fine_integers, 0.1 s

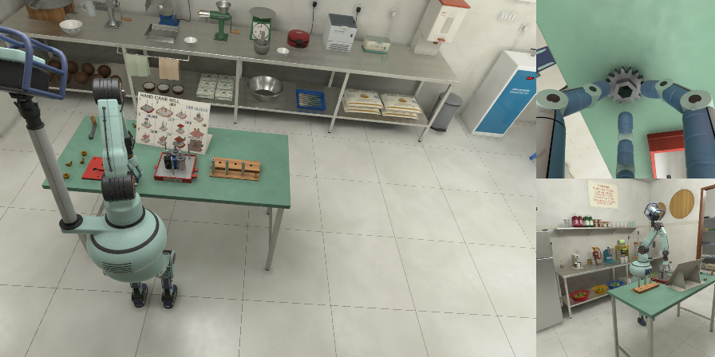R 292 68 42, 0 0 -100, 73 -69 0, 38, tips 0 -27 146, 23 14 146, -24 13 146. Base. Camera -977 -458 1437, 68 -11 -73, -3 -99 11
29233,6762,4173,-28816,-12445,-70,3794,0,-2696,14642,2318,1361,14626,-2358,1331,14620,0,0,0

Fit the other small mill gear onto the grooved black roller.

29223,6755,3710,-27414,-15277,-71,3662,0,-2449,14641,2121,1266,14624,-2163,1230,14617,19,-8,0
